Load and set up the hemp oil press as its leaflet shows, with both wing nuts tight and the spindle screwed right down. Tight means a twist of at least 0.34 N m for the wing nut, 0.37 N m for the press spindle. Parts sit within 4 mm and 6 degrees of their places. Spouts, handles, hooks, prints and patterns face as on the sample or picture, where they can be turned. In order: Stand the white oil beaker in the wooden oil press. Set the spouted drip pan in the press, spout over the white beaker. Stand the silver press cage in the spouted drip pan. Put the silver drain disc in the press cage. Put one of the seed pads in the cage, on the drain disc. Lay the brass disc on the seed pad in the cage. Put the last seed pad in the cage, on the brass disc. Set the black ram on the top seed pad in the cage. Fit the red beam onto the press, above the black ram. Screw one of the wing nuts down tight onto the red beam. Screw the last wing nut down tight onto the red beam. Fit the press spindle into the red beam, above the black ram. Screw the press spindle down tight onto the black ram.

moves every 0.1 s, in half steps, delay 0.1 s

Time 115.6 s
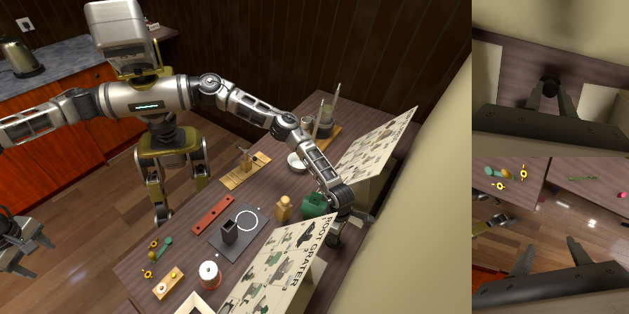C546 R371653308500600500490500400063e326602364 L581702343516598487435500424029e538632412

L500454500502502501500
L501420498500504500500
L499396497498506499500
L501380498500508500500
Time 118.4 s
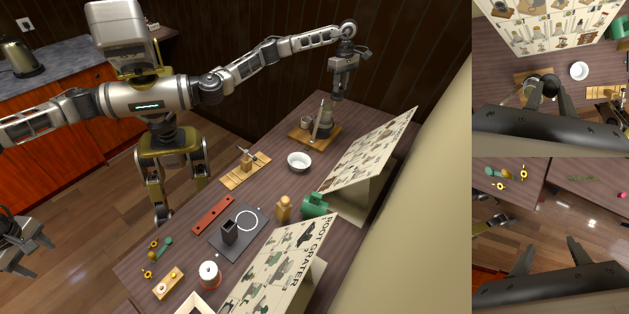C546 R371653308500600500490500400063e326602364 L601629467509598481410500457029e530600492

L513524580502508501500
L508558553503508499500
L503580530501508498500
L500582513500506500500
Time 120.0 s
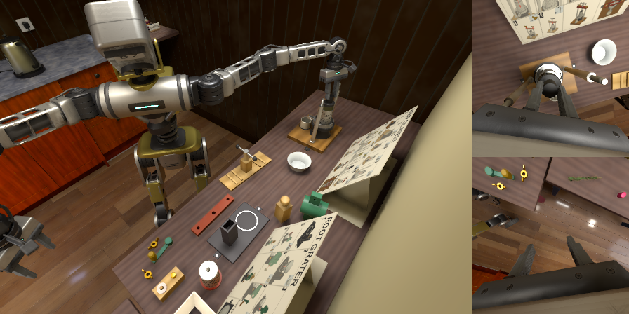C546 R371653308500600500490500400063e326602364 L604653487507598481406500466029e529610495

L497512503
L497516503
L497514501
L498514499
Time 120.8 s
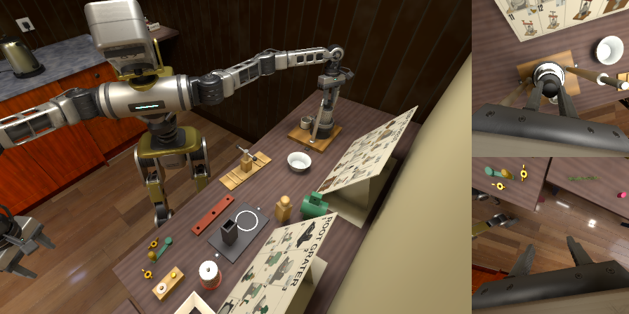C546 R371653308500600500490500400063e326603364 L604661488507598481406500466029e528614496

L498520499
L500512500
L500504500
L498498499
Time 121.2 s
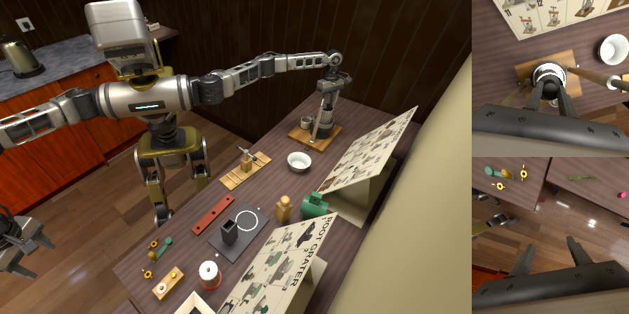C546 R371653308500600500490500400063e326603364 L604666488507598481406500466029e528617496

hold
hold
hold
L500500500500502500512
hold
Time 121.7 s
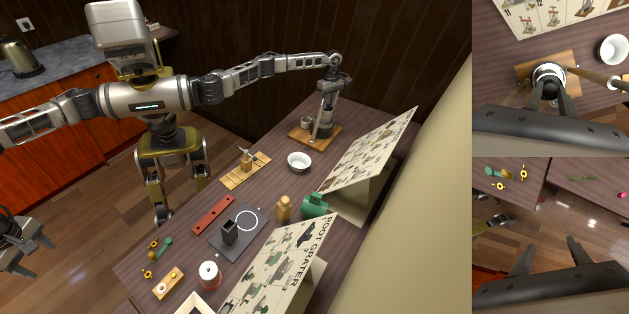C546 R371653308500600500490500400063e326603364 L604666487507598481406500466029e528617496

hold
hold
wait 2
L500470500
L500436500
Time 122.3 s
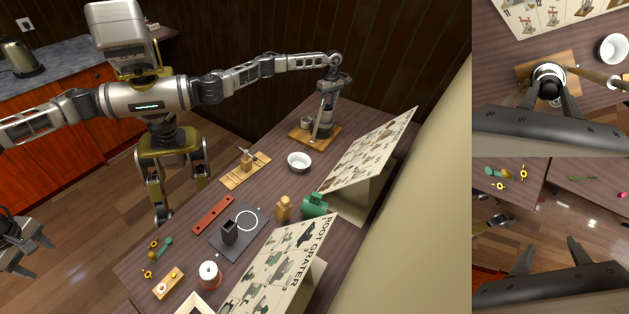C546 R371653308500600500490500400063e326603364 L604665487507598481406500467041e528617496

L500410500
L501396498
L499396491
L493408481500502500500
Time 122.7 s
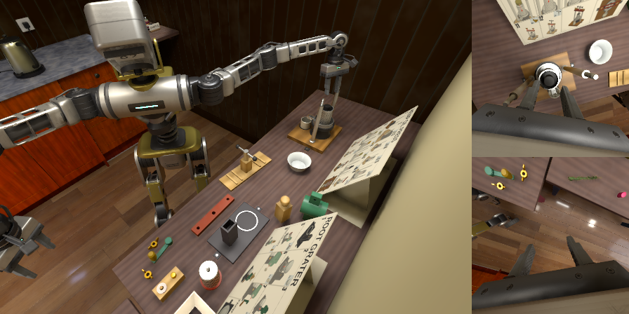C546 R371653308500600500490500400063e326603364 L604645487507598481406500467041e529607495

L485440462502506501500e499478497
L478476443503510499503e492502512
L470512423503514499500
L462538408504516499500
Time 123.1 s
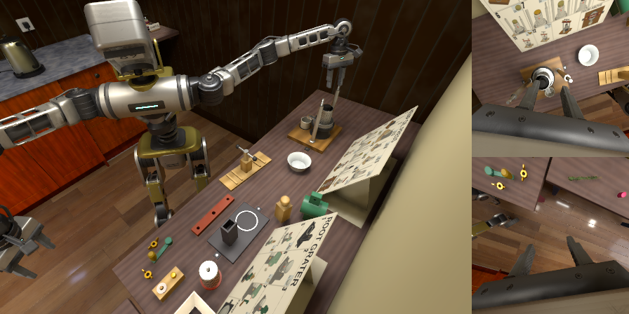C546 R371653308500600500490500400063e326603364 L601634479507598482404501471042e529602494

L461550399504518499500
L459552397504518499500
L459554397503518499500e505520497
L459554399503520499500e511524491
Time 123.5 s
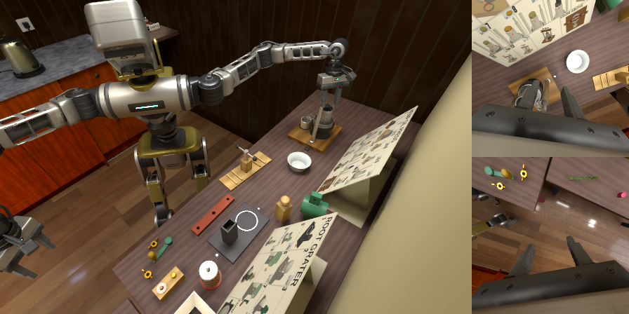C546 R371653308500600500490500400063e326603364 L591645455506599485401504486044e526606498

L459552397504520499503
L457552398504518499500
L451550405504518499500
L444546413503518499500
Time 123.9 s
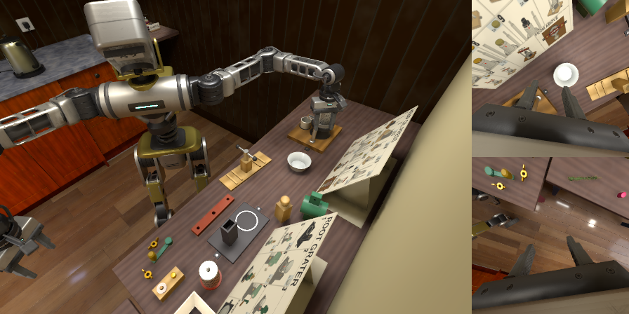C546 R371653308500600500490500400063e326602364 L581657433505599488400505500047e530609494

L430544423502518501500e517506478
L416540434504518501503e514508483
L405536443504518499500e511502485
L397534448503518499500e512498481
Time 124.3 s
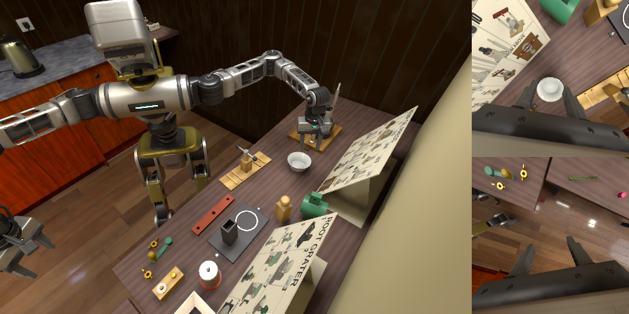C546 R371653308500600500490500400063e326603364 L565666416504599490401505514050e534610489

L394532450504520501500e519502474
L394532450504520501500e526500458
L394534452504518501500e530502451
L394534452504518501503e534506433
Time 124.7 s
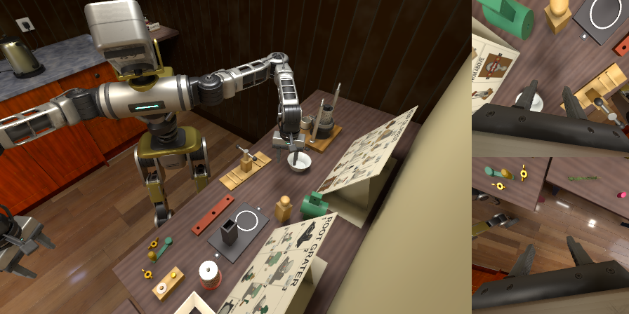C546 R371653308500600500490500400063e326603364 L541674405503600493404505529050e538610482

L394534450504518501500e537510415
L394534450504518501500
L394532450502518501500
L394534452502518501503
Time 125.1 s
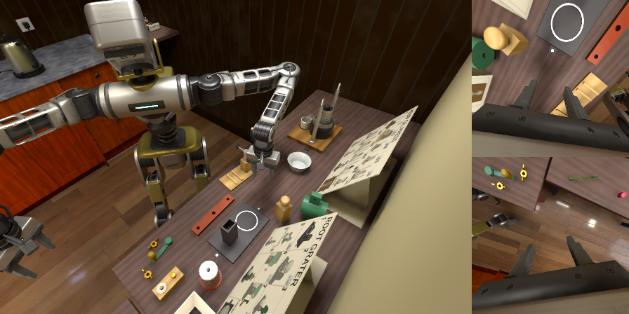C546 R371653308500600500490500400063e326603364 L520680395502600496409504541053e546612463

L394534450503518503500
L394532450503520503500
L394532452504520501500e477528361
L396534452504518501500
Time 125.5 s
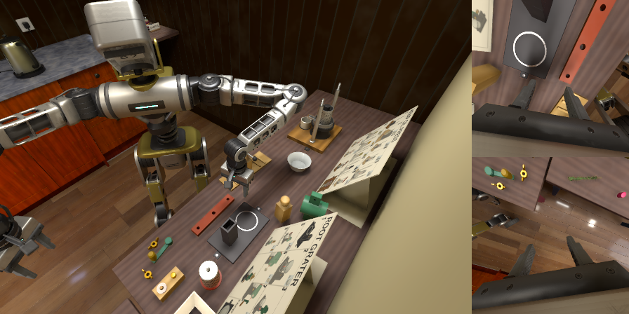C546 R371653308500600500490500400063e326603364 L493689383500600498417501555056e548619434

L409536456502516501500
L425540466501512503500
L448540477499508502500
L471538487499506502500
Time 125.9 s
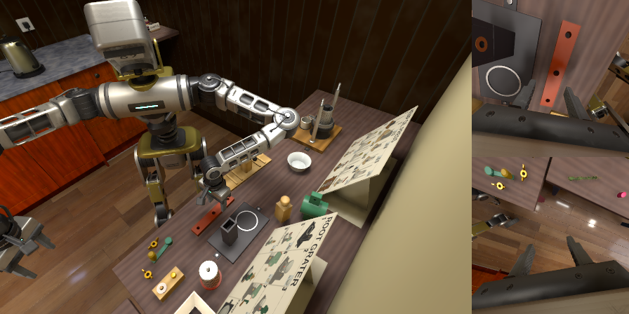C546 R371653308500600500490500400063e326603364 L475697375500600500423500564056e538626409

L487530494
L498520499
L500510500
L500504500
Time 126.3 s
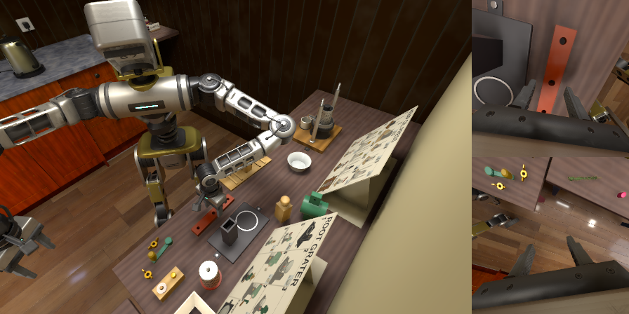C546 R371653308500600500490500400063e326603364 L472703374499600500424499565056e535630405

hold
hold
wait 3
L500510500
L498522499501500498500
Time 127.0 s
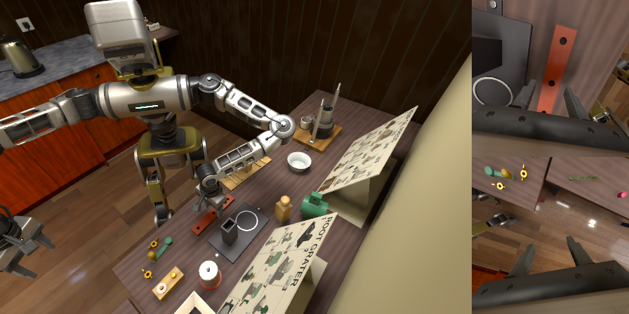C546 R371653308500600500490500400063e326603364 L472703373499600500424499565056e535630405

L497528501501502498500
L497528501
L497520501
L498512499
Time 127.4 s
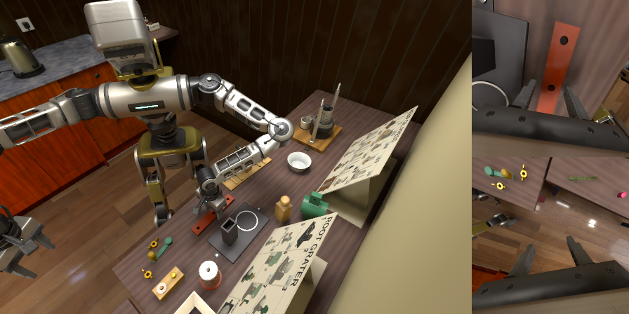C546 R371653308500600500490500400063e326603364 L472709374500600500424500566056e533633404

hold
hold
L500500500500500500474
hold
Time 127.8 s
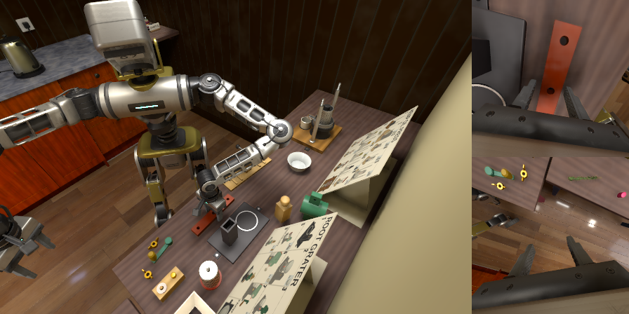C546 R371653308500600500490500400063e326603364 L472710373500600500425500566056e533633404

hold
hold
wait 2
L500478500500500500490
L500454500
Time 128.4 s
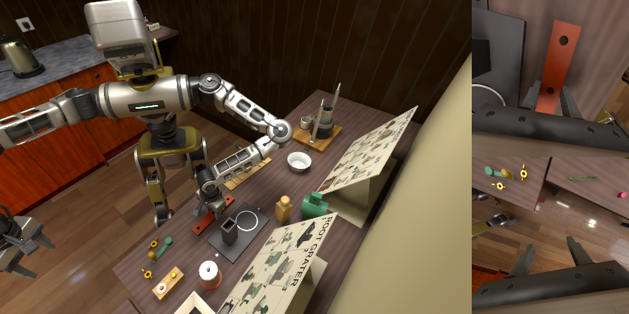C546 R371653308500600500490500400063e326603364 L471710374500600500425500566038e533633404

L497422497
L498392499e513448500
L499374497e513442500
L499370497e510444501
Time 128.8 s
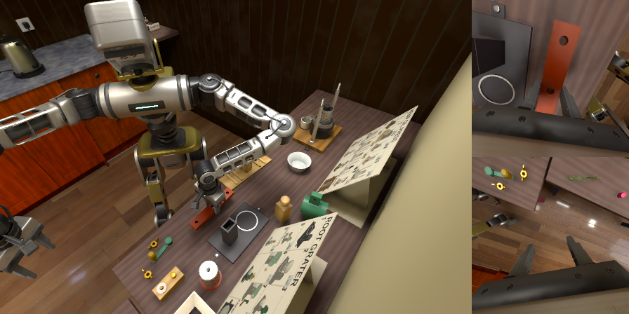C546 R371653308500600500490500400063e326603364 L472699374500600501425499566038e535627404

L498370499e508442501
L502370501e504438499
L512384510
L524400522
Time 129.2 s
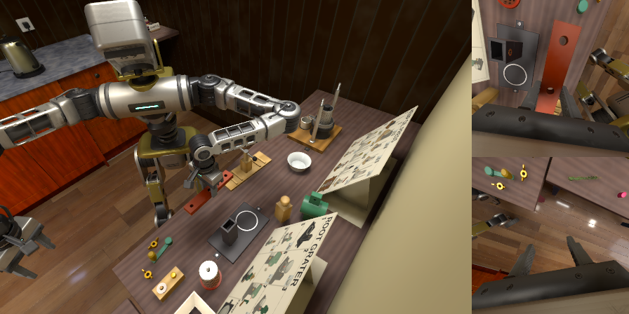C546 R371653308500600500490500400063e326603364 L472669374500600501425500566038e537614405

L547426544
L565448560
L579466573
L588474580
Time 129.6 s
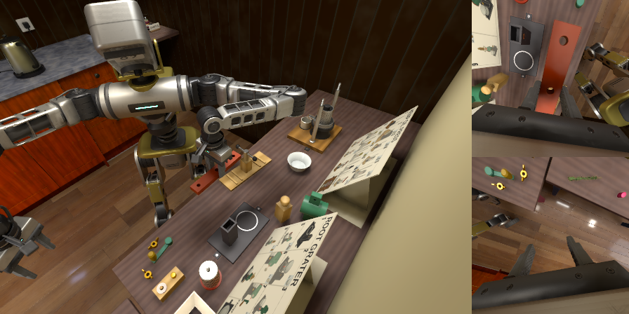C546 R371653308500600500490500400063e326603364 L482653383500600500425500566038e544609418

L591478583
L592478582
L594478580
L591480583500498500500
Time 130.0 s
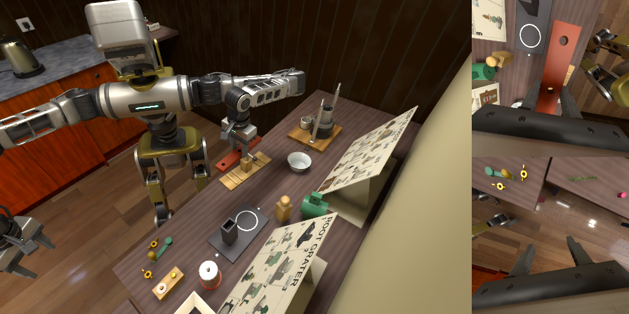C546 R371653308500600500490500400063e326603364 L501649401500600500425500566038e548611453

L588480587e443514648
L590480585e430492635
L593478584e415464622
L593478584e412448600
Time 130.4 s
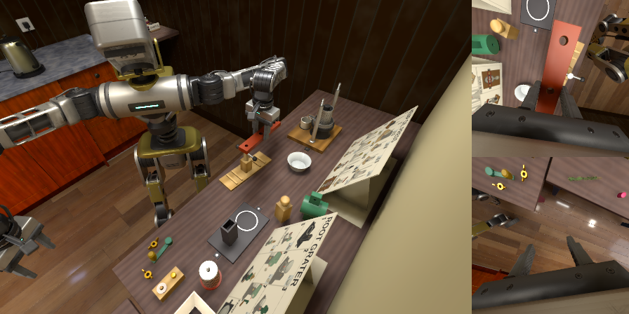C546 R371653308500600500490500400063e326602364 L519646417499600500425500566038e536614486

L593476584e425464573
L595474585e446490546
L595476585501498498500e461502532
L592480586e469502524
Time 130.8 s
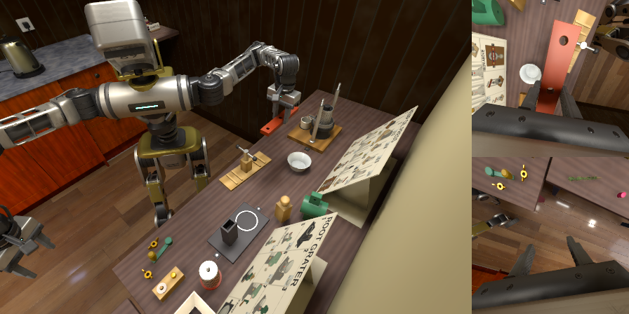C546 R371653308500600500490500400063e326603364 L541643438499600500425500566038e519607504

L592478586e474472515
L592476586
L592476586
L595478585
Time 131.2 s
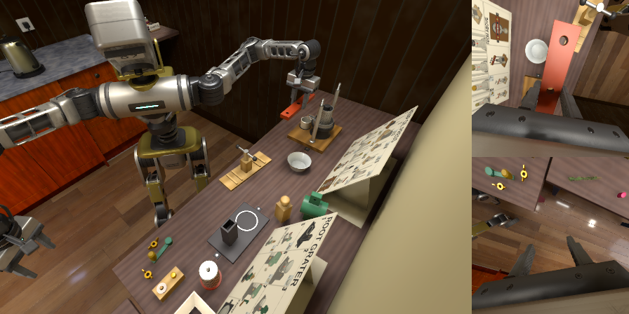C546 R371653308500600500490500400063e326603364 L559640454499600500424500565038e514604507

L595478585
L590476585
L585480582e529466469
L578486573e535470463
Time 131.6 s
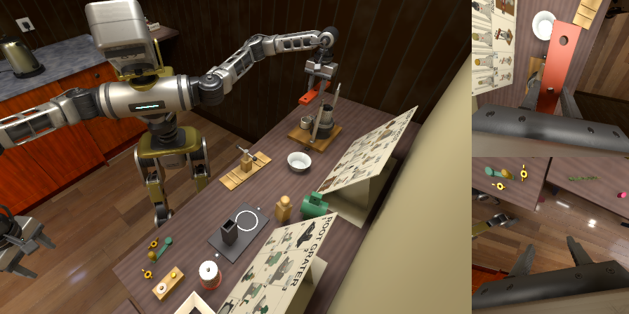C546 R371653308500600500490500400063e326603364 L582636475499600499424500565038e519601503

L562494557e532488466
L544502541e526496472
L524504522
L510504509
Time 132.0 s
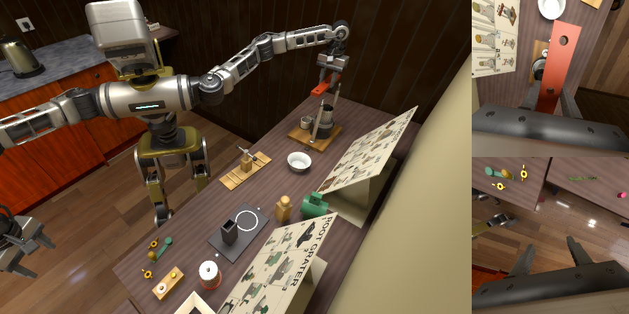C546 R372653308500600500490500400063e326603364 L596637487499600499424500565038e526598496

L501500503
hold
L497492501
hold
hold
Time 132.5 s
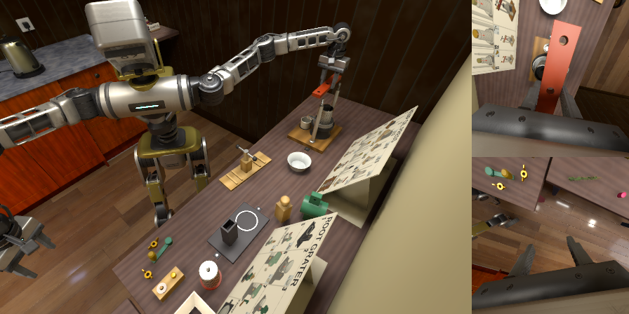C546 R371653308500600500490500400063e326603364 L597639488500600500424500565038e526599496

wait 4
L496490499
hold
L496490499
hold
hold
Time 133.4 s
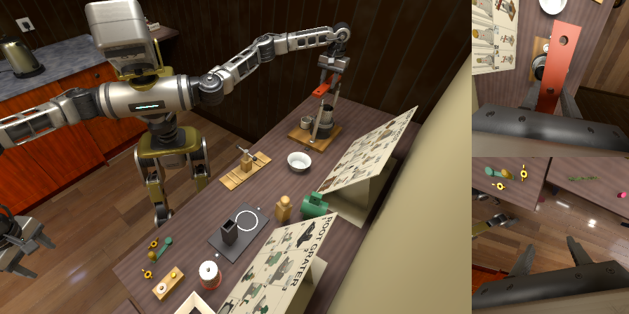C546 R371653308500600500490500400063e326603364 L597639488500600500424500565038e526598496

L509494499
L521498498
L526502498
L523502499
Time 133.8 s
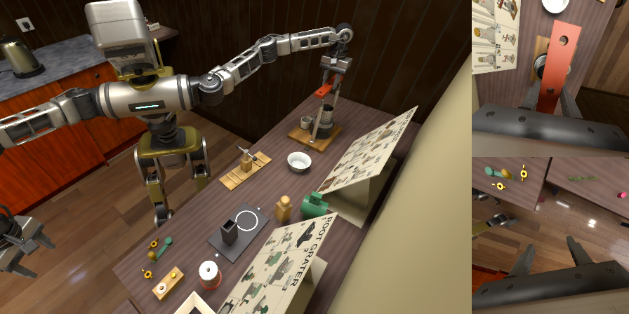C546 R371653308500600500490500400063e326603364 L600640488500600500424500565038e528599494

L515500500
L506498500
L503498499
L500498500
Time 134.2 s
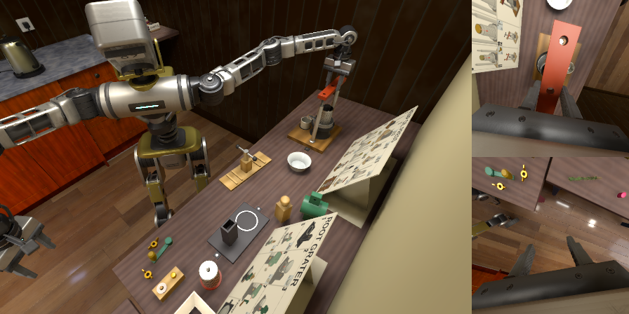C546 R371653308500600500490500400063e326603364 L603642488500600500424500565038e532599490

L498498499
L496498499
L496496499
L497494501
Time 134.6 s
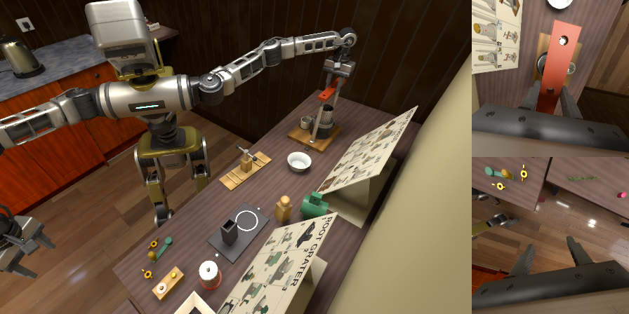C546 R371653308500600500490500400063e326603364 L604643488500600500424500565038e532600490

hold
L498492499
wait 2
L496500499
L496510499
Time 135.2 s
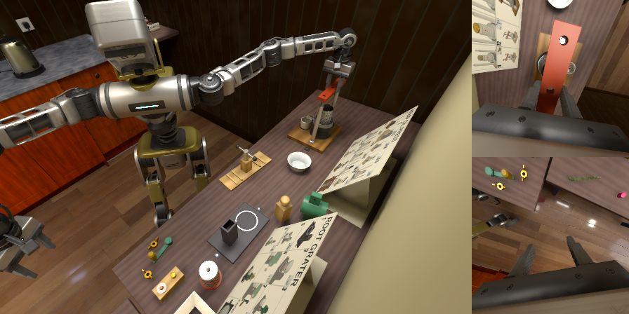C546 R371653308500600500490500400063e326603364 L604644488500600500424500565038e532600490

L497516501
L498518499
L498514499
L498508499
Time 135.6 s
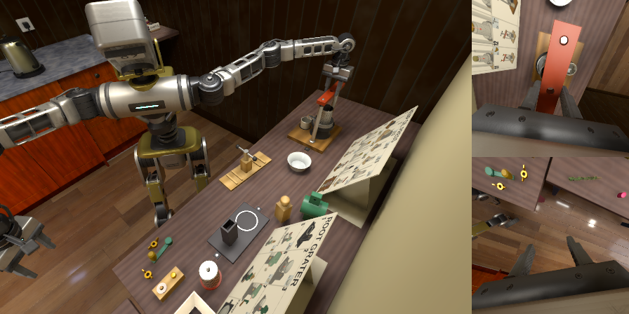C546 R372653308500600500490500400063e326603364 L604649488500600500424500565038e532602491

L498502499
L496498499
hold
L498498499500500500512
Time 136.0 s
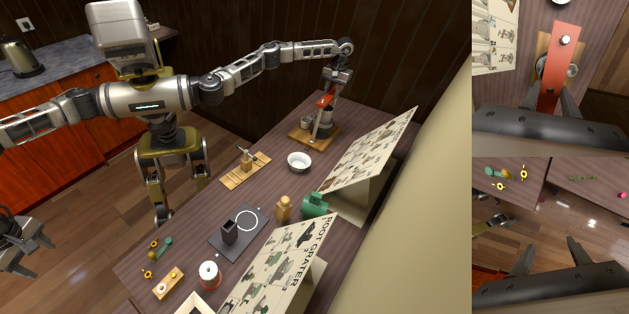C546 R371653308500600500490500400063e326603364 L604652488500600500424500565038e531604491

hold
hold
hold
hold
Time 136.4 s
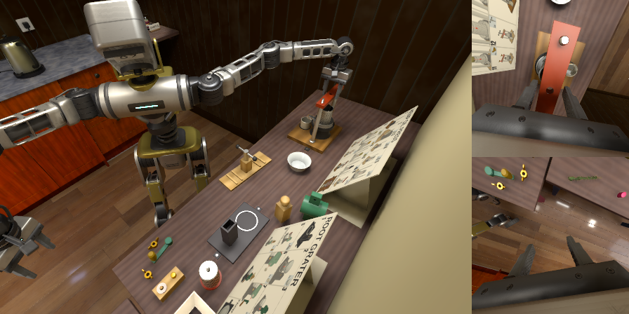C546 R371653308500600500490500400063e326603364 L603652488500600500424500565050e531604491

hold
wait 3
L502502501
hold
hold
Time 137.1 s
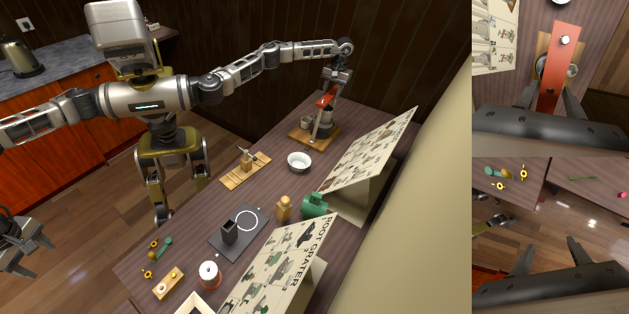C546 R371653308500600500490500400063e326603364 L604652488500600500424500565050e532604491

hold
L500468500
L499436497
L493422489500498500500
L484424478500498500497
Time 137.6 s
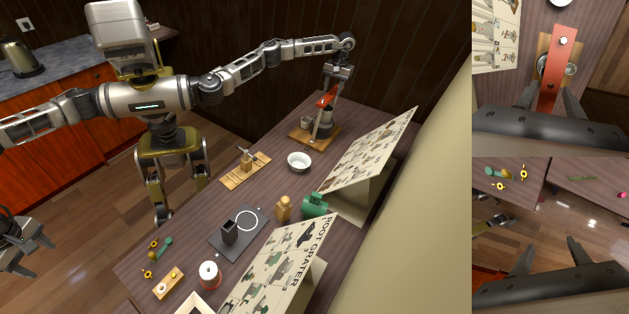C546 R371653308500600500490500400063e326603364 L604645488500600500424500565050e532600490

L472446457500498500500
L457476436500498500500e468478528
L444506417500498500500e464490535
L434528404e471506533
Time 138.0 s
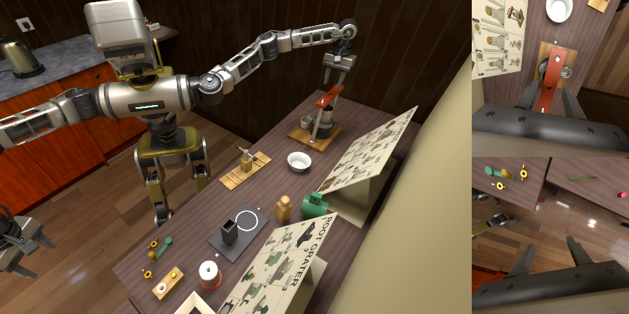C546 R371653308500600500490500400063e326603364 L599633481500600500423500564047e528594492

L431536399497498501500
L431538399497496501497
L430538398
L430538396499498502500
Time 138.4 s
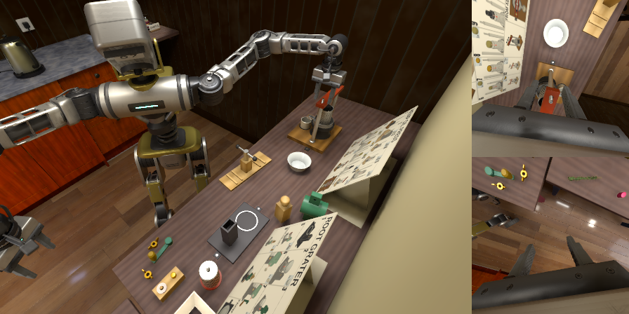C546 R371653308500600500490500400063e326603364 L583640457501600501422500562047e523595498

L430536396e520510483
L430536396498498499500
L432536397498498499500
L431536399499498502500
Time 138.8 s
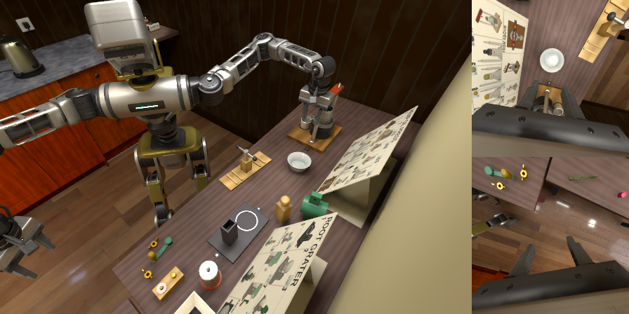C546 R371653308500600500490500400063e326603364 L567648435501600501421500561044e527596494

L432536397499498502500
L431536399498498499497
L429536400498496499500e549528425
L426534403e547536416
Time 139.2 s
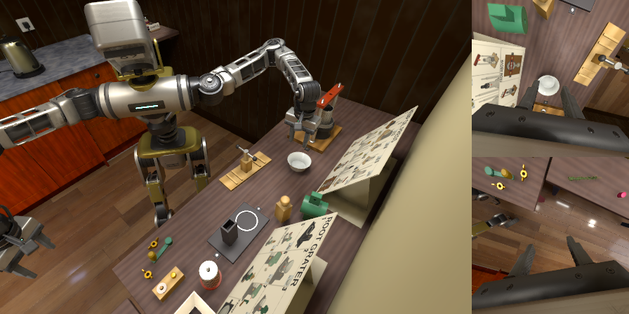C546 R371653308500600500490500400063e326603364 L552656412501600501420500560041e537598482

L420534414499498502500e541538418
L410534425499498502500e533542416
L400532437
L392532445498498499497
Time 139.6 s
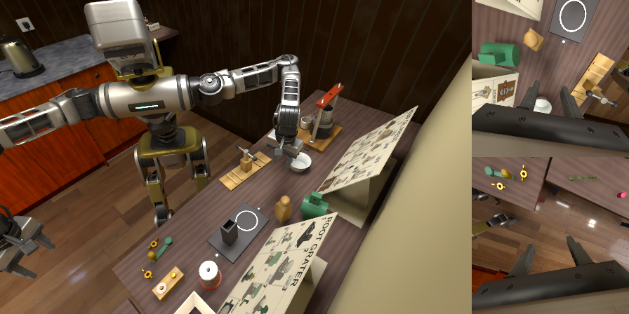C546 R371653308500600500490500400063e326603364 L536662395500600501419500559041e546607463

L388532450500496500500
L387530454
L387530454
L387530452498498499500
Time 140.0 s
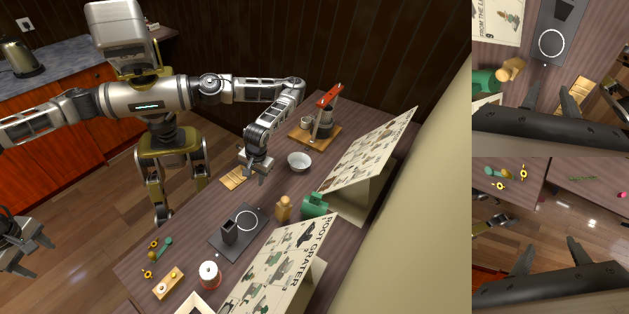C546 R371653308500600500490500400063e326603364 L509670381500600501418500557038e548618441

L385532451500496500500
L385532451499496502497e447548382
L385530453
L385530453
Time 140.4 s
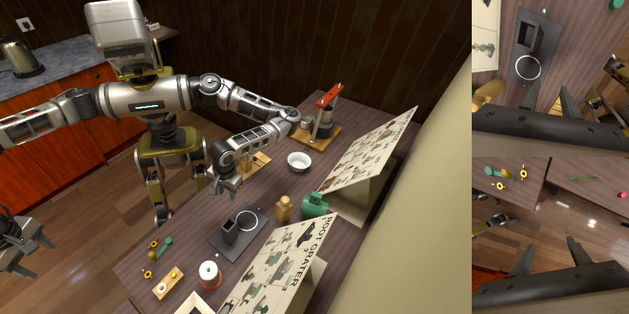C546 R371653308500600500490500400063e326603364 L484677371500600501417500555036e540631414

L385530451500498500500
L385530451
L385530453497498501500
L387530454497498501500
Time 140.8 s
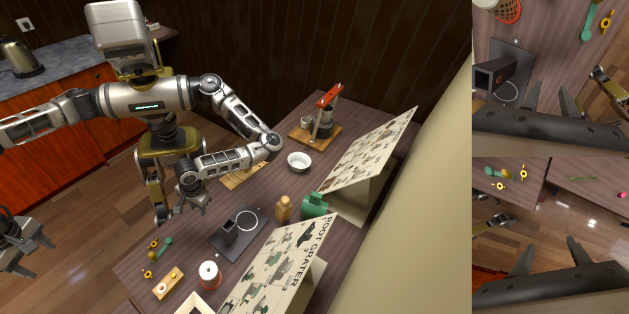C546 R371653308500600500490500400063e326603364 L458684360501600501416500554035e521639393

L387532452499498502500
L389532452499498502497
L400534458
L419538466
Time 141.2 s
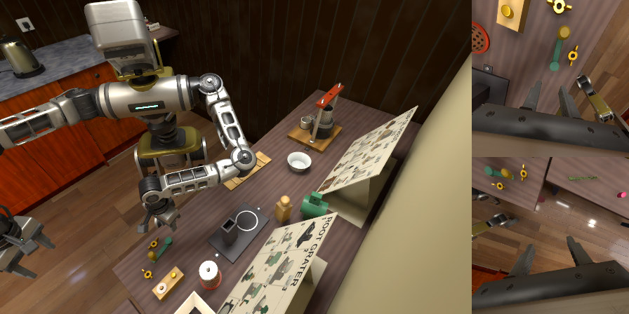C546 R371653308500600500490500400063e326603364 L433691349501600501415500553032e497643381

L445540476
L469540486
L488532492
L497522497
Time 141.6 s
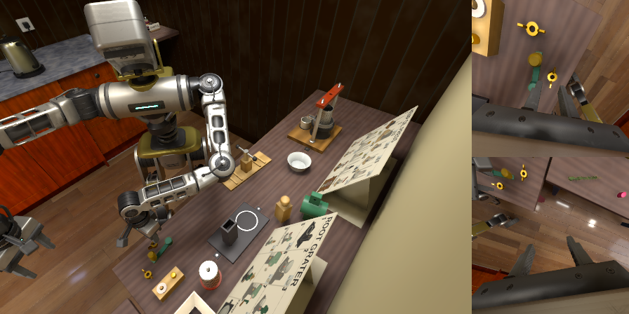C546 R371653308500600500490500400063e326603364 L420699344500600501415500553032e483645378

L500512500500498500500
L500504500
hold
hold
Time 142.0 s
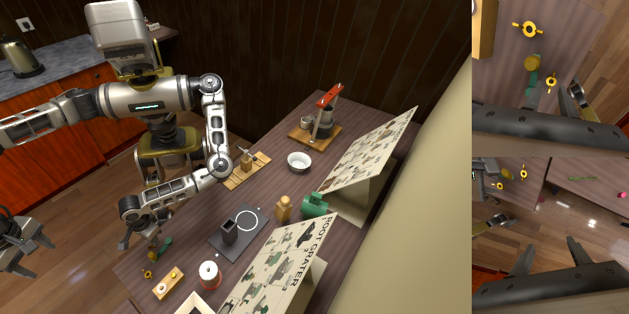C546 R371653308500600500490500400063e326603364 L419703344500600500415500552032e482646378

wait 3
L500494500500520500500
L498488499500540500500
L498484499499556502500
L496484499499568502500
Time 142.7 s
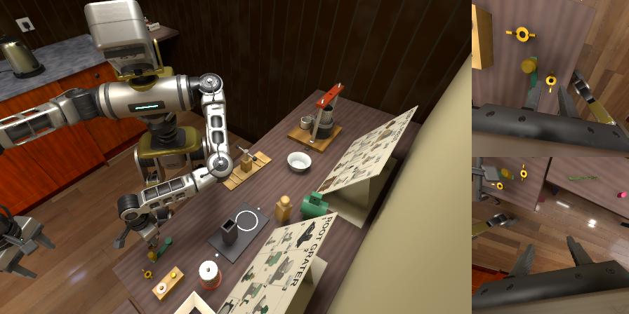C546 R371653308500600500490500400063e326603364 L419701344500600500427500568032e483645378

L499490497500576500500
L499498497500580500500
L500510500500580500500
L500518500500580500500
